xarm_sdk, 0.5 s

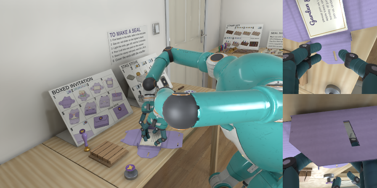R 451 -138 26, 7 46 -89, -95 29 8, 24, tips 0 -21 146, 12 20 146, -12 20 147. L 455 -8 58, 26 -17 -95, -78 55 -31, 30, tips 0 24 145, 12 -23 147, -12 -23 147. Base. Camera 503 808 607, -2 -93 -37, -100 5 -7
right.set_servo_cartesian([450.9, -138.4, 26.1, 174.9, 27.2, -109.3])
right.set_gripper_position(163)
right.move_thumb(0.0, -21.0, 145.5)
right.move_index(11.5, 20.4, 146.3)
right.move_middle(-11.5, 20.1, 146.6)
left.set_servo_cartesian([455.4, -7.7, 57.6, -161.7, 0.5, -124.9])
left.set_gripper_position(203)
left.move_thumb(0.0, 24.2, 145.3)
left.move_index(11.5, -22.8, 146.6)
left.move_middle(-11.5, -23.1, 146.6)
base.move(0.0, 0.0, 0.0)

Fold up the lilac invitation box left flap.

right.set_servo_cartesian([450.6, -141.0, 12.3, 175.6, 26.8, -109.0])
right.set_gripper_position(181)
right.move_thumb(0.0, -20.8, 146.1)
right.move_index(11.5, 24.9, 150.4)
right.move_middle(-11.5, 19.6, 146.1)
left.set_servo_cartesian([462.9, 3.1, 56.2, -161.7, 0.2, -145.3])
left.set_gripper_position(200)
left.move_thumb(0.0, 24.1, 145.3)
left.move_index(11.5, -22.7, 146.1)
left.move_middle(-11.5, -23.7, 147.4)
base.move(-0.1, 0.0, 0.0)
